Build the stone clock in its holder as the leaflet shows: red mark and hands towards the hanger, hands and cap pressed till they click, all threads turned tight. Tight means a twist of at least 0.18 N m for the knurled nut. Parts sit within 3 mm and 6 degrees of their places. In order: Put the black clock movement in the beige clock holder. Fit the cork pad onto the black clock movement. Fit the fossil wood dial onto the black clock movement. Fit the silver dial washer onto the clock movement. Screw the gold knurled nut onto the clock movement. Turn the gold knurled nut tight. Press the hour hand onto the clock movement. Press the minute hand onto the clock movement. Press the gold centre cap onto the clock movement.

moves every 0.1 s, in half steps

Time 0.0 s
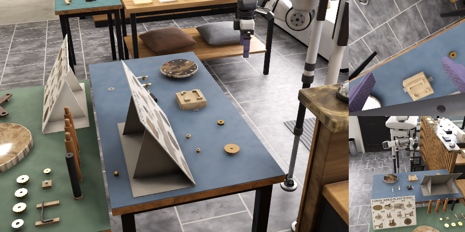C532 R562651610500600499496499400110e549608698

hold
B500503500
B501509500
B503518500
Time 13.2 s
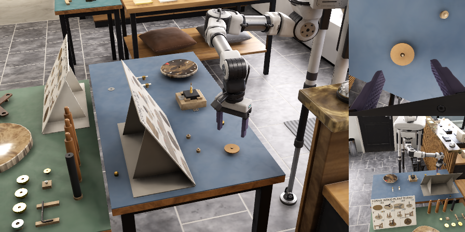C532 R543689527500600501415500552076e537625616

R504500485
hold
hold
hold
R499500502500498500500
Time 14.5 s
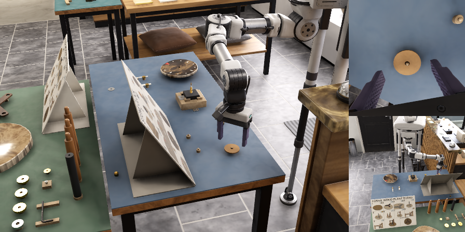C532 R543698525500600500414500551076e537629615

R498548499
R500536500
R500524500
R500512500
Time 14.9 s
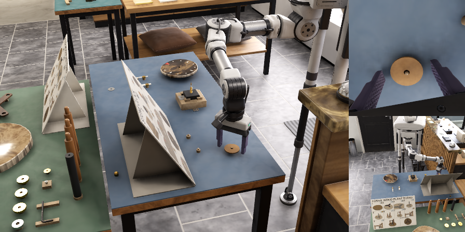C532 R543705525500600500414500551076e536633614

hold
hold
R500500500500500500463
hold
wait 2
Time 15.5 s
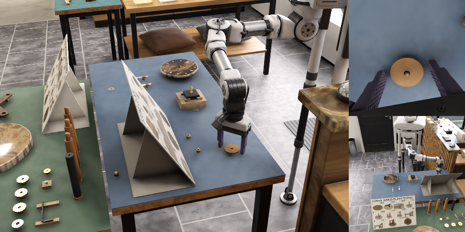C532 R543705525500600500414500551063e536634614

hold
hold
hold
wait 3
R500488500
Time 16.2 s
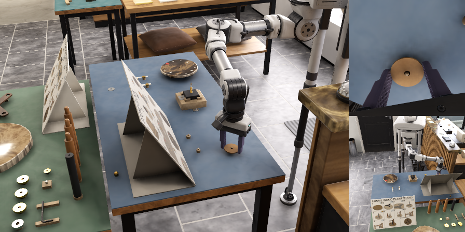C532 R543705525500600500414500551051e536633614

R502472501
R498444506
R495424516500496500500
R481418546500488500500
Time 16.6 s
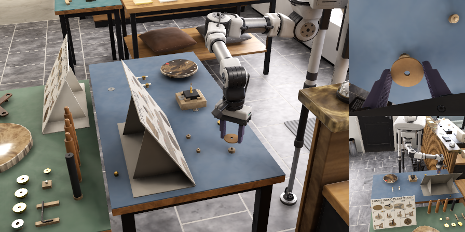C532 R542693527500600500413500549051e536628616

R471428579500480500500
R460452606500474500500
R455472618500470500500
R453484624501470498500e497502623
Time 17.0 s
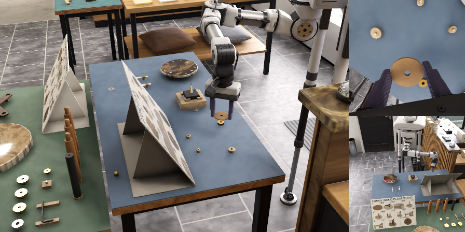C532 R534684548499600499405500532051e534622636

R453484624501470498500
R453484624501468498500
R454484622503468500500
R454484622502468501500
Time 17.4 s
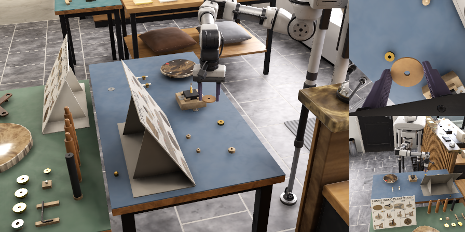C532 R525681573500600500401500511051e537623660

R454486622500470500500
R453486624500470500500
R454490622501470498500
R457494616501470498500
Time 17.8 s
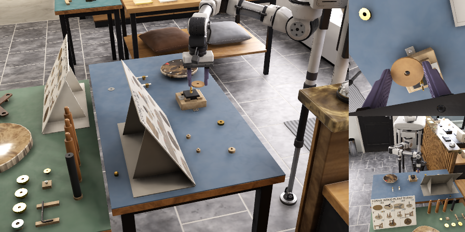C532 R516679597500600500400500490051e545623681

R461500604500472500500
R469502580500478500500
R479504555502486501500
R486502530503492500500
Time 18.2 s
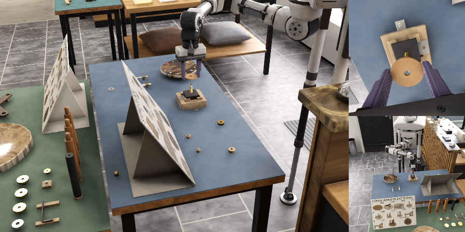C532 R510679612500600500403500477051e552625692

R492502517
R498500506500498500500
hold
R501500498
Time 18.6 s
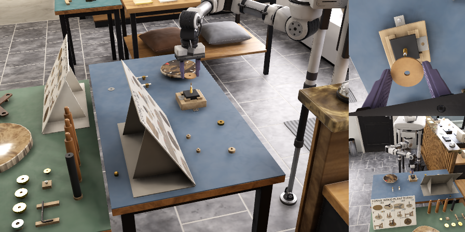C532 R510679614500600500403500475051e552625693

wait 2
R502506494
R503510487
R505512484
R504508485
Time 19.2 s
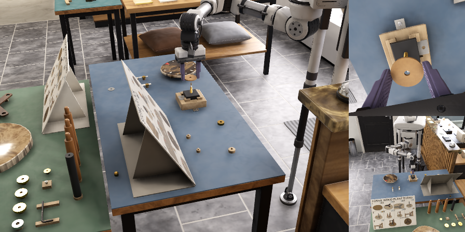C532 R510681612500600500403500475051e551625692

R504506488
R502508491
R502518494
R501528498
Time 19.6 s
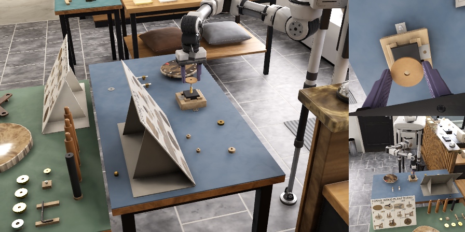C532 R511682610500600500403500475051e550626691

R500534500
R500534500
R500532500
R500530500
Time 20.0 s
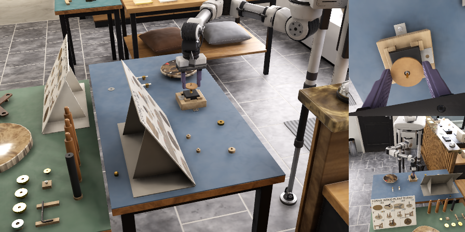C532 R511689610500600500403500475051e550629691

R500528500
R500528500
R500522500
R500516500
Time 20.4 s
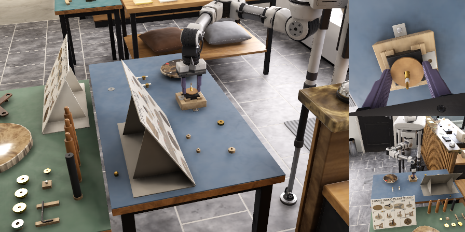C532 R511695610500600500403500475051e550632691

hold
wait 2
R500502500500500500514
hold
hold
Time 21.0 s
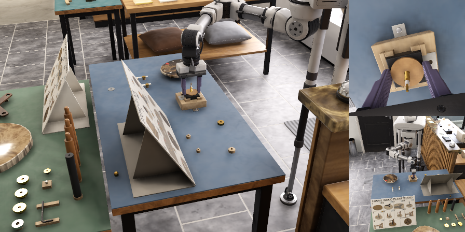C532 R511695610499600500403499475051e550632691

hold
hold
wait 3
R500488500e500502500
R500472500
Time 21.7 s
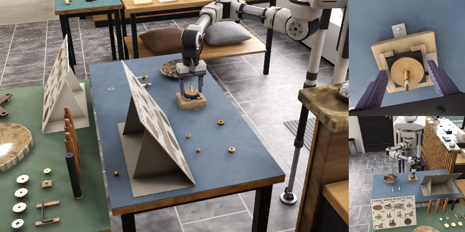C532 R511695610500600500403500475065e550633691

R500444500
R500428500
R500444500e498506499
Re496548499
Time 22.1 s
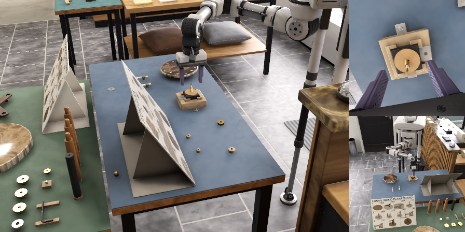C532 R511683610499600500403499475065e550629691

hold
hold
R500498500
hold
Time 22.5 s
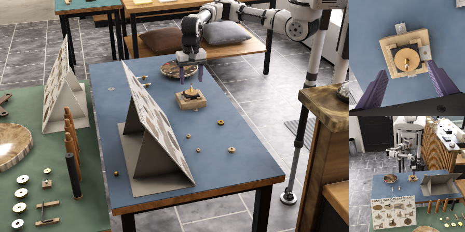C532 R511683610499600500403499475065e550635691

R498496506499494502460
R498474529493476512460
R497456556487456526460
R498462577483442538462
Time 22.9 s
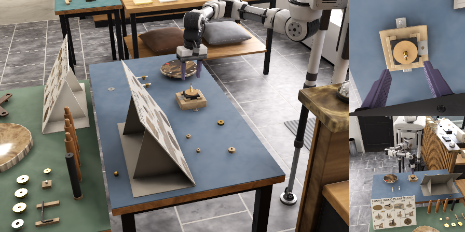C532 R510679615492600495408490461046e555634698

R499482586479436542500e599660578
R499492591475436544500e622692571
R499496598469440549500e656682565
R500492610461454556500e688650552
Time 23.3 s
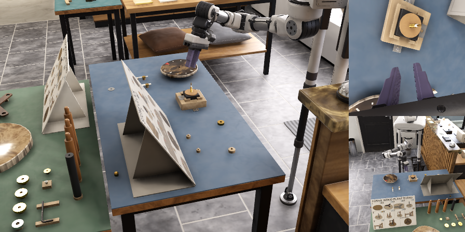C532 R510676633469590471440457433022e580662714

R505488606451468556500
R505486606442484554500
R505488606437498550500
R511490606434514545500
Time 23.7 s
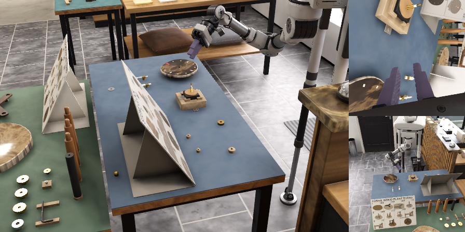C532 R512673655446556437472418450022e615692710

R516496605438526540500
R526510600450540534500
R534522593462550529500
R533522572477546520500
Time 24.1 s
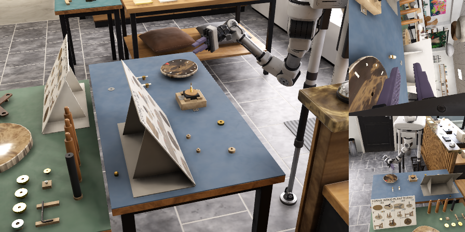C532 R516674673424519438487402485022e631718679

R524518547490534510500
R518518529498526503500
R517518524499524502500
R516514525499524502500e399520364
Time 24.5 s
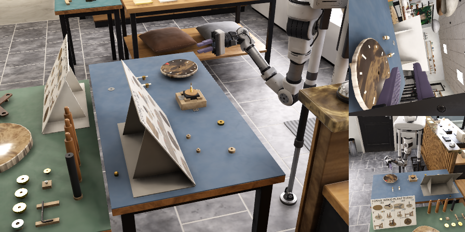C532 R521678683410508457493400496022e625726653

R516512525499522502500e385504371
R517516524499522502500e408490394
R516516518497518500500
R510514510498512499500
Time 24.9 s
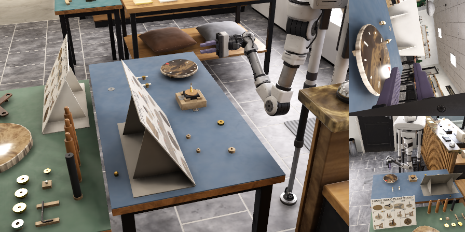C532 R525681688404505473495400498022e606726631

hold
R502504501
hold
R500500500500500500500
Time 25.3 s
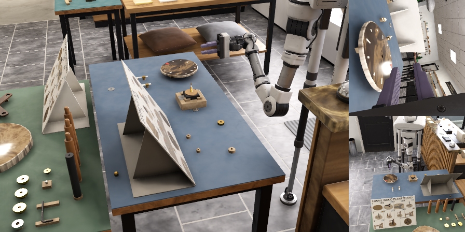C532 R525682689403506475495400499022e604725629

hold
hold
hold
R502510501
R502526501
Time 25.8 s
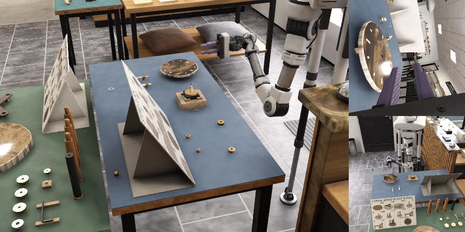C532 R525682689403505475495400499022e604725629

R503546500e477490461
R503562500e473486453
R504572501e478486457
R502572501e488490467
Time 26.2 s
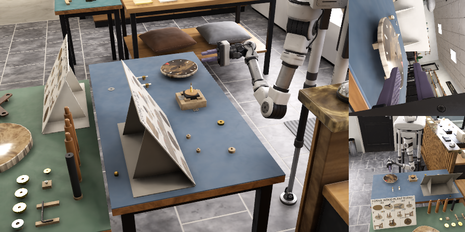C532 R526693689403505475495400499022e600723620

R491554498
R480534497
R469516494
R466506491e497498495
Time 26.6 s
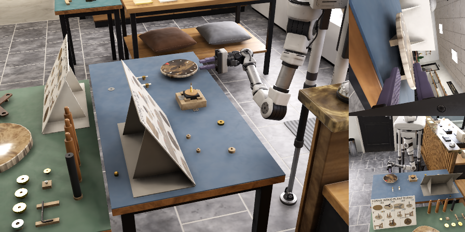C532 R523702688403505475495400499022e599722618

R465500490e494496495
R466498491
R472498493
R482500496
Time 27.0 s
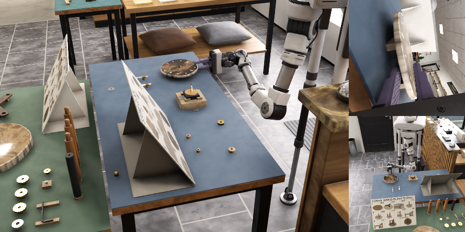C532 R516701686403505475495400499022e599722618

R491500498
hold
R500500500
R502500501500500500478
hold
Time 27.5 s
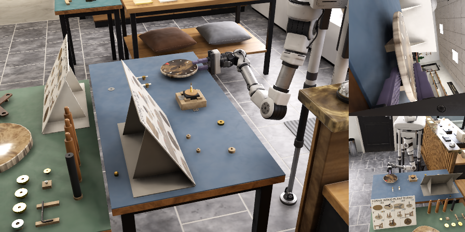C532 R515702686403506475495400499022e599722618

R500500500
hold
hold
hold
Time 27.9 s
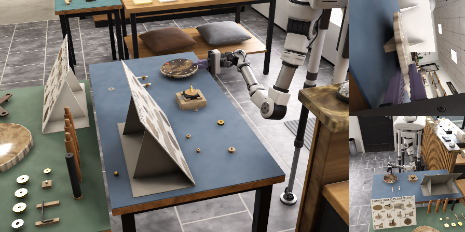C532 R515701686403504475496400499010e599722617

hold
hold
R500490500
R500474500e500504510
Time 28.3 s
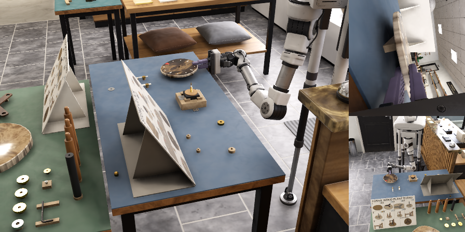C532 R515701686403504475496400500010e599722618

R500444500e501506521
R501416498e504508531
R501398493499498507500e513512548
R501400483498494506500e520514562
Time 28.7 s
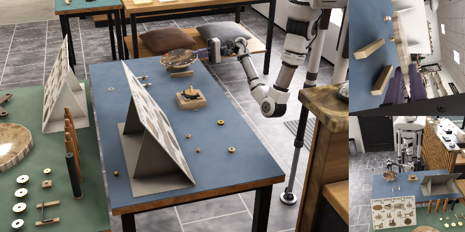C532 R515688686404508475492400498010e601724625

R499418456498482506500e521512557
R500442429498470506500e513506541
R501466409498462506500e505502517
R502484404499460504500
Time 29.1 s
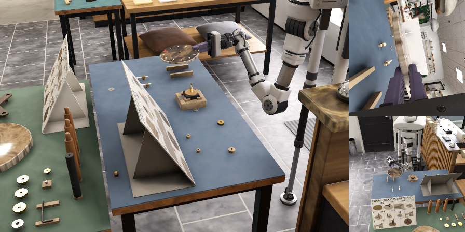C532 R515676671411507455493400497010e604726635

R501494402499458504500e496500492
R501496402498458503500e492498488
R501494402498460503500e485496483
R503494403498460503500e484496482
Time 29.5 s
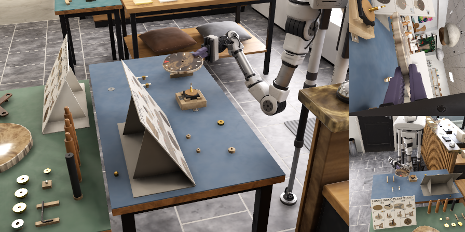C532 R515675651428507431494400495010e603725634

R506496403496458505500e481496479
R505498404496458505500
R504500411498462503500
R505504420496466502500
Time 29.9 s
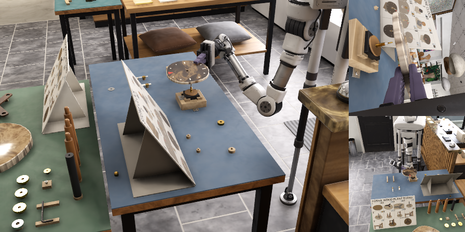C532 R516676632450507414496400494010e598724629

R504506440496474502500
R503504461496482502500
R501500480496490502500
R500498490
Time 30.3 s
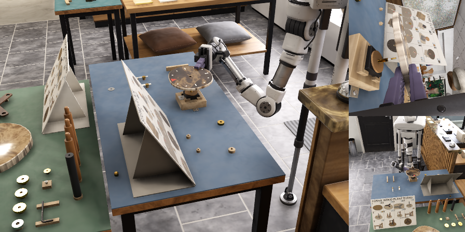C532 R517678625460506408497400495010e596723627

hold
R500496500495500503500
R500496500
hold
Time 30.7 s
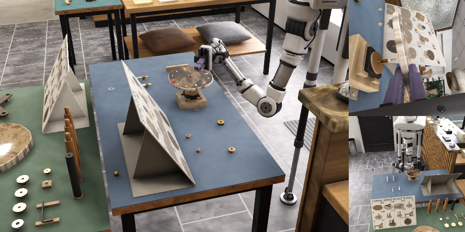C532 R517678624461505408498400495010e597723627

hold
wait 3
R500494503
hold
hold
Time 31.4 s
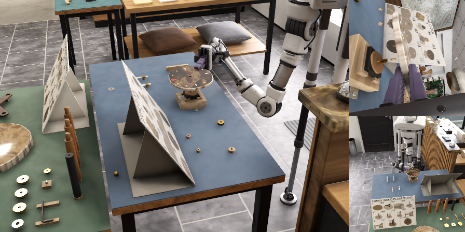C532 R517677624460505408498400495010e597723627

hold
R503502502
R505508507
R503514505
R500518503496500502500
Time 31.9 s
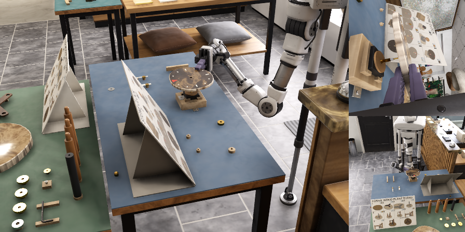C532 R517679625460505408498400495010e599724629

R500518500
R502518501
R502518501
R500516500
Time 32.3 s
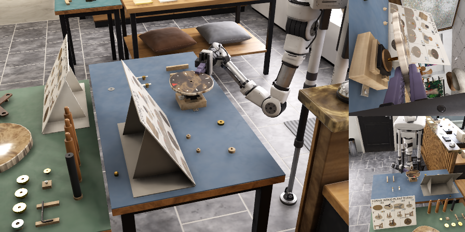C532 R518683625460505408498400496010e603725631

R500514500
R500514500
R500512500
R500508500
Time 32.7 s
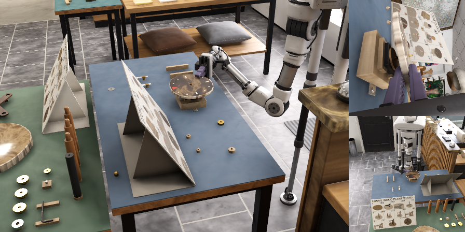C532 R517688625460505408498400496010e607726634

hold
hold
hold
R500504500
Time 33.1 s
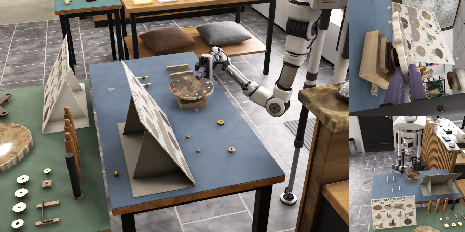C532 R518688625460505408498400495010e608726634

R500512500
R500518503
R500516503
R500512500
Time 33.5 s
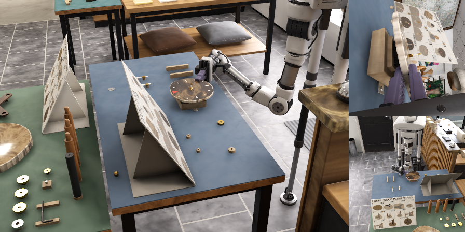C532 R518692625460505408498400496010e612727638

R500506500
R500502500
hold
hold
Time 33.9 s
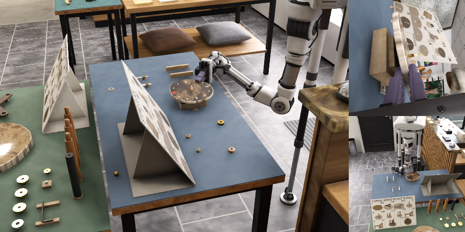C532 R518693625460503408498400497010e614727641

hold
R500500500503500500513
hold
R500500500501500498500
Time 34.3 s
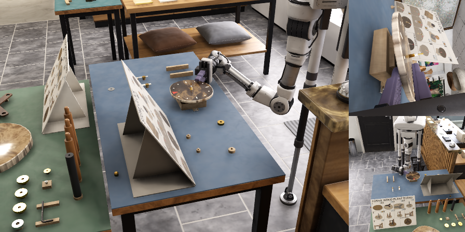C532 R518693625460505408498400496023e613727640

hold
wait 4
R500502500
hold
hold
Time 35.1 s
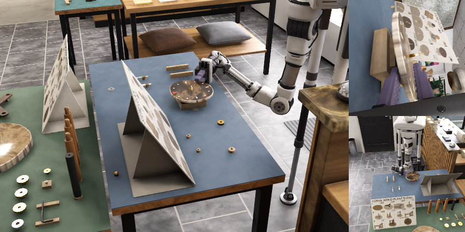C532 R518693625460505408498400496023e614727640

hold
R505500509
R510500523
R519500543e489498494
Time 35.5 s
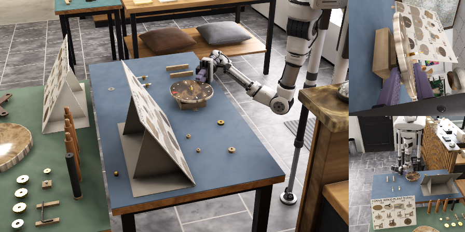C532 R519693628460505408498400496023e614727640

R522496553500502503500e483498489
R515472552503512510500e504500508
R501440537504526518500
R489404524506540528500
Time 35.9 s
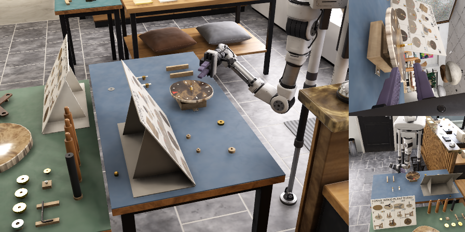C532 R521686637449503414505400494023e615727643

R480390515507546533500
R485418506503534525500e551494558
R493464502e544490560
Re541486568
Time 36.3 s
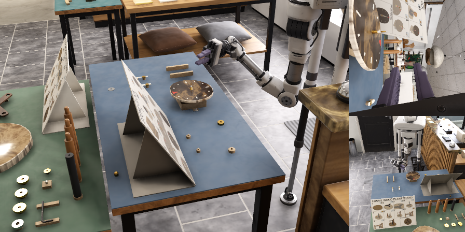C532 R519673639434497425517402489023e626726655

Re538480574
Re539476577
Re536470577
Re534466576
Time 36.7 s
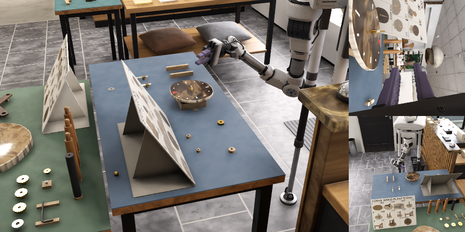C532 R518672639434497425517402489023e633722670

Re532462576
Re527458575
Re524456573
R496494502502504501524e517452572
